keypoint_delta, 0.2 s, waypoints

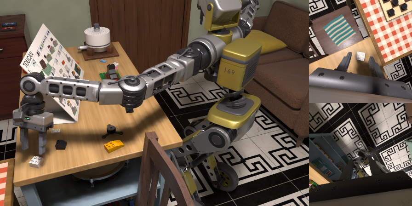R 295 483 1475, 0 100 0, 100 0 2, 42. L -370 614 617, -10 94 -32, -96 0 29, 52. Base. Camera 1509, 1 57 82, 100 -2 0

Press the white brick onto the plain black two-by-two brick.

R500500500 L498508501501501499502501501 B500500500
